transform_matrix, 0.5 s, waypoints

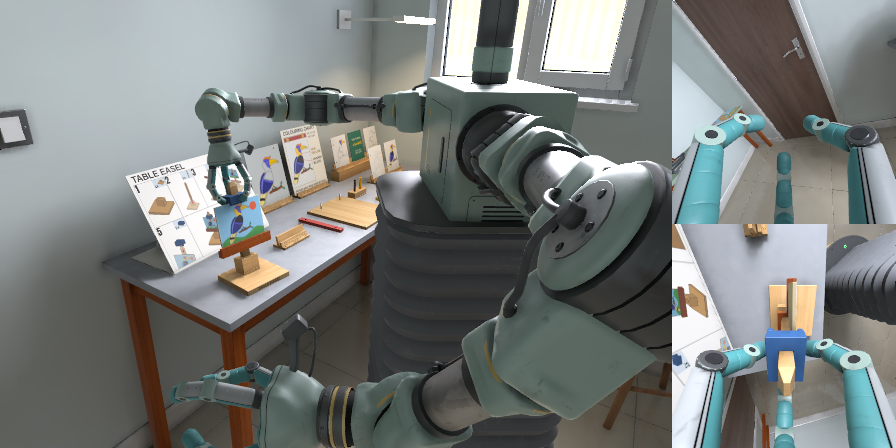R 563 -327 1004, -14 13 -98, -31 94 17, 42, tips 0 -28 147, 27 17 147, -23 14 146. L 448 419 1019, 97 -22 -13, -22 -98 0, 51, tips 0 34 147, 29 -16 146, -29 -17 147. Base. Camera 301 804 1405, -2 -92 -39, -100 1 1
right matrix: -0.940 -0.312 -0.136 0.563 -0.330 0.935 0.130 -0.327 0.087 0.167 -0.982 1.004; gripper: 0.042; thumb: 0.000 -0.028 0.147; index: 0.027 0.017 0.147; middle: -0.023 0.014 0.146
left matrix: 0.124 -0.222 0.967 0.448 -0.032 -0.975 -0.220 0.419 0.992 -0.003 -0.128 1.019; gripper: 0.051; thumb: 0.000 0.034 0.147; index: 0.029 -0.016 0.146; middle: -0.029 -0.017 0.147
base: 0.000 0.000 0.000

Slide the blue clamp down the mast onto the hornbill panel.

right matrix: -0.940 -0.313 -0.137 0.563 -0.330 0.935 0.129 -0.327 0.087 0.166 -0.982 1.003; gripper: 0.057; thumb: 0.000 -0.035 0.147; index: 0.033 0.020 0.147; middle: -0.030 0.018 0.146
left matrix: 0.124 -0.222 0.967 0.448 -0.033 -0.975 -0.220 0.418 0.992 -0.004 -0.128 1.020; index: 0.029 -0.017 0.147; middle: -0.028 -0.016 0.147
